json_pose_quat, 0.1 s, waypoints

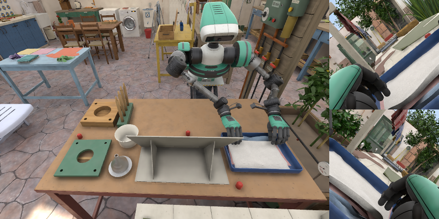R 663 54 37, 53 10 -84, 82 19 54, 23, tips 15 28 125, 21 66 125, 4 66 125, -13 66 122, -28 68 110. L 662 241 38, 54 -8 -84, -83 14 -54, 23, tips 15 -28 125, 21 -65 125, 4 -66 125, -13 -66 121, -28 -68 109. Base. Camera 1206 -271 696, -77 -6 -63, -5 100 -3
{"right": {"position": [0.663, 0.054, 0.037], "rotation": [0.181, 0.598, 0.750, 0.214], "gripper": 0.023, "thumb": [0.015, 0.028, 0.125], "index": [0.021, 0.066, 0.125], "middle": [0.004, 0.066, 0.125], "ring": [-0.013, 0.066, 0.122], "little": [-0.028, 0.068, 0.110]}, "left": {"position": [0.662, 0.241, 0.038], "rotation": [0.188, -0.620, 0.732, -0.211], "gripper": 0.023, "thumb": [0.015, -0.028, 0.125], "index": [0.021, -0.065, 0.125], "middle": [0.004, -0.066, 0.125], "ring": [-0.013, -0.066, 0.121], "little": [-0.028, -0.068, 0.109]}, "base": [0.000, 0.000, 0.000]}

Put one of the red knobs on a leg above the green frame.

{"right": {"position": [0.656, 0.052, 0.060], "rotation": [0.185, 0.597, 0.749, 0.218], "index": [0.021, 0.067, 0.126], "middle": [0.004, 0.066, 0.126], "ring": [-0.013, 0.065, 0.122]}, "left": {"position": [0.655, 0.241, 0.061], "rotation": [0.188, -0.619, 0.732, -0.214], "gripper": 0.024, "index": [0.021, -0.066, 0.125], "ring": [-0.013, -0.065, 0.122]}, "base": [0.000, -0.001, 0.000]}
